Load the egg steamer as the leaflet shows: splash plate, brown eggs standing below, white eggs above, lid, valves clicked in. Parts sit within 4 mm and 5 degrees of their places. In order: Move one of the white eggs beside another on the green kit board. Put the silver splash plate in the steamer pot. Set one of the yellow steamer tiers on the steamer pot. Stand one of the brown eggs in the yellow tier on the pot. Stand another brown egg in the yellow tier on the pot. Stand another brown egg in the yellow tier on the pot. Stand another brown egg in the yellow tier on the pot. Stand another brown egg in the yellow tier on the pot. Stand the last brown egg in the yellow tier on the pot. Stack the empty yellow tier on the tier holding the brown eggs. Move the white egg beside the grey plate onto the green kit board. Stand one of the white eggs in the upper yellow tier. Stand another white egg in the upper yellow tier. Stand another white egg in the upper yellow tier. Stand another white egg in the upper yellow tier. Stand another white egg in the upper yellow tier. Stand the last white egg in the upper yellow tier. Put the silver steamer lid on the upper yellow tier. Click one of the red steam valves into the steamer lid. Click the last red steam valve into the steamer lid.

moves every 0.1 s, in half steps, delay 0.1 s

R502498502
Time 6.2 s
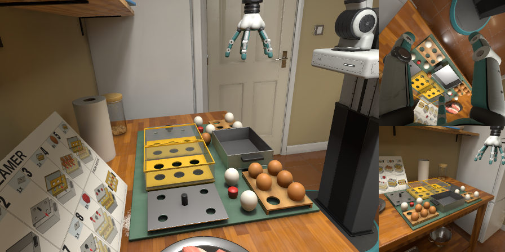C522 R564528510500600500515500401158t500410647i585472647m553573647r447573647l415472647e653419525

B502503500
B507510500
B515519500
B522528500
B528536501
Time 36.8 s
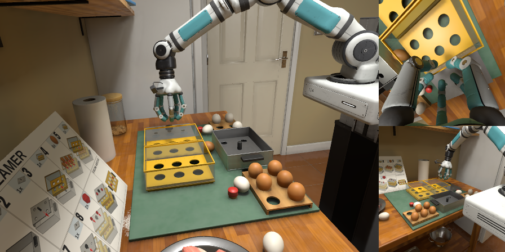C522 R480583478503598482484518597039t500473647i526492646m516522646r484522647l474491647e568475476

R498510502
R502502500
hold
hold
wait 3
R502498498
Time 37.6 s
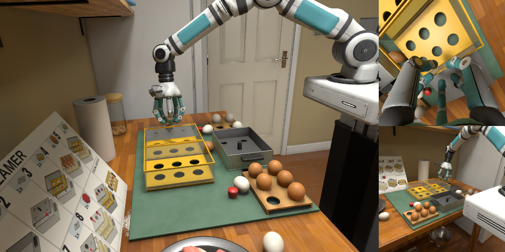C522 R480584479503598482485518597039t500473647i526492646m516522646r484522647l474491647e568476476

hold
hold
hold
R502516498
R502536496
R500550498
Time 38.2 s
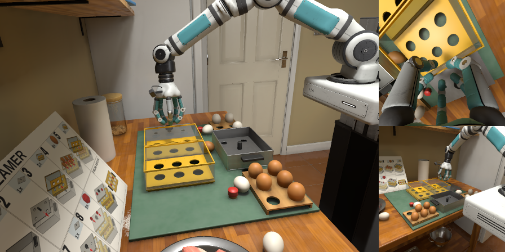C522 R480587478503598482485518597039t500473647i526492646m516522646r484522647l474491647e566477476

R500554500
R502548500
R504538500
R504520500
hold
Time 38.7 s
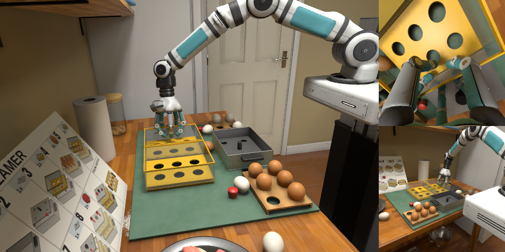C522 R480600478503598482485518597039t500473647i526492646m516522646r484522647l474491647e563484476

hold
Rt500502500i499500500m499499500r501499500l502501500
Rt500505500i496501500m497496500r503496500l505502500
Rt500505500
Rt500505500i496502500m497496500r503496500l505502500
Rt500505500i496502500m497496500r503496500l505502500
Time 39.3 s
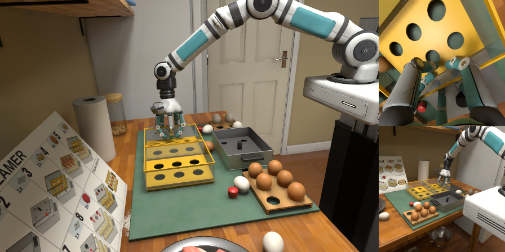C522 R480600478503598482485518597031t500477647i523492646m514519647r486519647l478493647e563483476

Rt500505500i496502500m497496500r503496500l505502500
Rt500505500i495501500m497496500r503496500l506501500
Rt500505500i495501500m497496500r503495500l506501500
Rt500505500i495501500m497496500r503495500l506502500
Rt500505500i495502500m497495500r504495500l506502500
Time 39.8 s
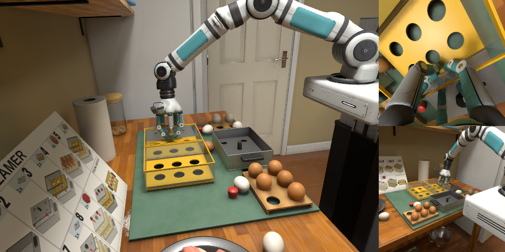C522 R480600478503598482485518597017t500485647i517494647m510514647r490514647l485495647e563483476

Rt500506500i495502500m500499499r501500499l506502499
Rt500506500i495502500m500500499l507502499
Rt500506499i494502499m500500499l508503501
Rt500506499i494502499l508503501
Ri493502500
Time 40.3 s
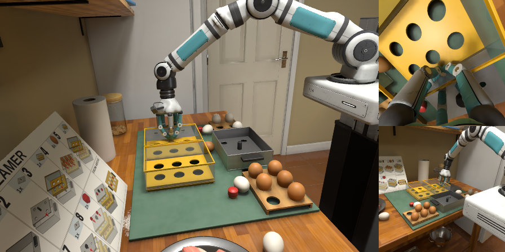C522 R480600478503598482485518597013t500491648i512497648m509514647r491515647l489497651e563483476

R502498502i492502501
R502498502500498500500t500505497i492502499m498496498r501495498l510502495
Rt500507496i493501494m496494497r502493497l512503494
R502498500i493501493
Ri494501494m497494497
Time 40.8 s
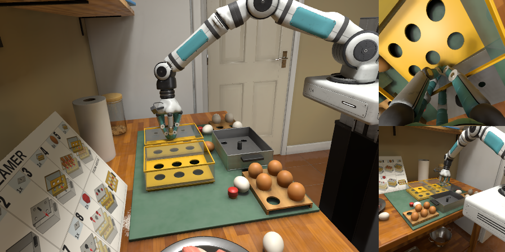C522 R480600478503598483485518597012t500492648i510499649m509515647r491515647l491499651e563483476

Rl510502495
R502486500t500505496i494501496
R502468500l509503495
R502446502t500504497
R504430502i495501497l509503496
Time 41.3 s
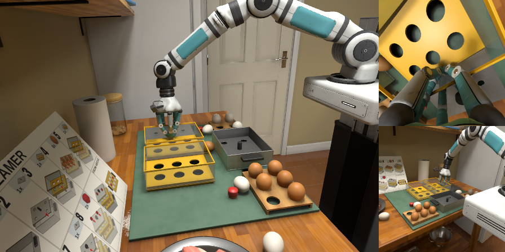C522 R480596478503598483485518597012t500492647i510499647m509514647r491515647l492499650e565480476

R502422500l508503496
R500422500
R500418500
R502412500t500504497
R502402500i495502497
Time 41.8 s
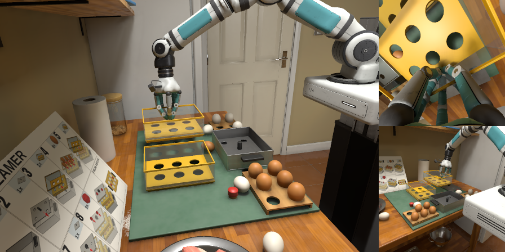C522 R479575478503598483485517597012t500492647i510499647m509514647r491515647l492500650e571470475

R502394500
R504390498t500503497i496502497l507503496
R508392497498496500500t500503498
R517404491500486500500l507504497
R527420484500474500500
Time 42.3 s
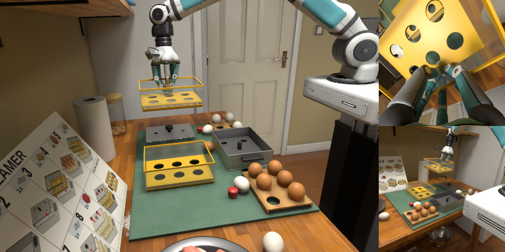C522 R481546477503598483482517597013t500492646i510498647m509514647r491515647l492499650e579461473

R536448477500466500500
R538476475500464500500l507504496
R538492473500464500500
R538496475500464500500
R540498475500464498500
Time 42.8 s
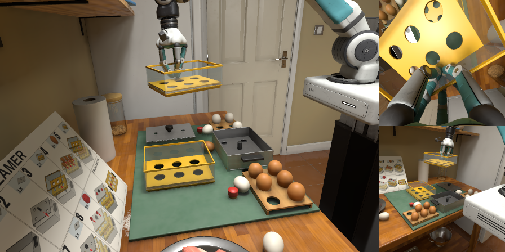C522 R490537471507599486452516586013t500492646i511498647m509514647r492515647l492500651e586454470

R540498475500464498500
R540496475500462500500t500503498l506504497
R540496475502462500500i496502498
R540496475502464500500
R538498475500464500500t500503498
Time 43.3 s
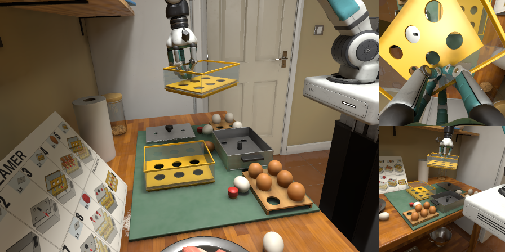C522 R501537464511599491424514564013t500492646i511498647m509514647r492515647l492500651e594448466

R538504475500464498500
R540514475500464498500
R540528475500464498500l506505497
R540542477500464498500
R538560475498464498500i497503497
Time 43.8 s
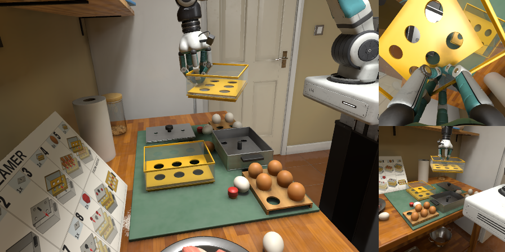C522 R511543456513599496407514534013t500491646i511498647m509514647r492515647l491500651e599445462

R538576475498464496500
R538588477498464496500
R538592477498464496500t500502498
R538590477498466496500
R534586479498468496500
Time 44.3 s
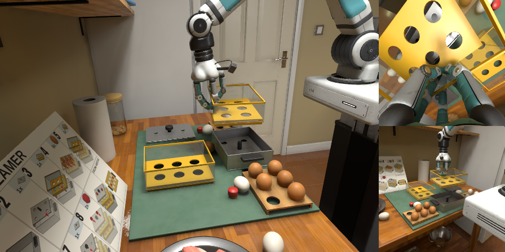C522 R522566449517599501401517500013t500491645i511498646m509515647r492516647l492500651e594448459

R525570486500478498500
R515550493500488500500
R508528499
R504512502
R502504502
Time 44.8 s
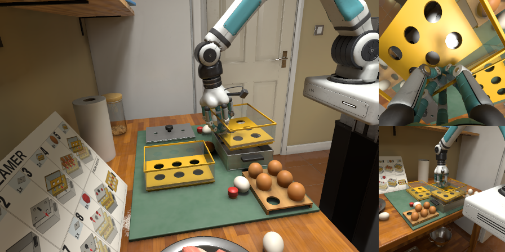C522 R526582446517598503403517485013t500491645i511498646m509515647r492516647l492500651e590451456

R502498502500500498500
R500496502
Ri496502498
hold
hold
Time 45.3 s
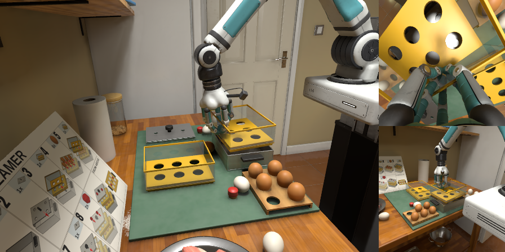C522 R526582447518598503403518485013t500491645i511498647m509515647r492516647l492500651e589451456

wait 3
R504498502498502500500
R504498502498504500500
R502498502498504500500
R502498504498504500500
R504498504498504500500
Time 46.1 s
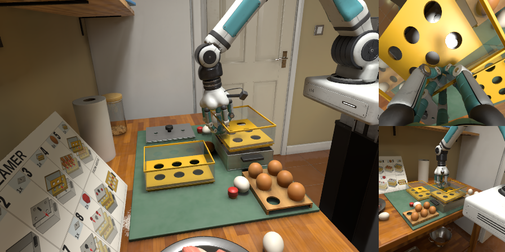C522 R526583447517599501402517488013t500491645i511498647m509514647r492516647l492500651e589451457

R504498502498506500500
R504500502498506500500
R502502502498504502500
R502504502498502500500
R502504502
